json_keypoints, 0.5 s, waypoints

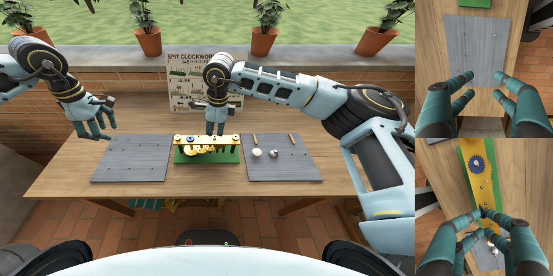R 459 -30 166, -1 -1 -100, 98 -21 -1, 7, tips 18 -12 131, 19 11 131, -19 6 130, -19 -5 130. L 422 335 211, 0 0 -100, -100 -5 0, 33, tips 19 24 131, 19 -25 131, -19 -24 131, -19 24 131. Base. Head 0 52. Camera 129 2 552, 61 0 -79, 0 -100 0
{"right": {"points": [460.4, -28.8, 286.1, 445.5, -27.2, 166.3, 471.9, -32.8, 165.9], "thumb": [18.4, -12.1, 130.9], "index": [18.6, 11.0, 131.0], "middle": [-18.6, 6.1, 130.0], "ring": [-18.6, -5.4, 130.2]}, "left": {"points": [422.2, 334.3, 331.0, 395.7, 333.4, 211.1, 448.5, 336.0, 211.0], "thumb": [18.9, 24.4, 131.2], "index": [18.6, -24.5, 130.9], "middle": [-18.6, -24.3, 131.0], "ring": [-18.6, 24.3, 131.4]}, "base": [0.0, 0.0, 0.000], "head": [0.001, 0.907]}

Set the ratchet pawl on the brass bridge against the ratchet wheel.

{"right": {"points": [474.3, 20.3, 268.1, 464.9, 21.8, 148.1, 484.5, 18.2, 148.1], "thumb": [18.4, -4.9, 128.0], "index": [18.6, -2.6, 125.3], "middle": [-18.6, -4.7, 125.0], "ring": [-18.6, 5.3, 125.2]}, "left": {"points": [422.2, 334.3, 331.1, 395.6, 333.3, 211.1, 448.7, 335.9, 211.1], "index": [18.6, -24.4, 130.9], "middle": [-18.6, -24.1, 130.9], "ring": [-18.6, 24.4, 131.4]}, "base": [0.1, -0.3, 0.000]}
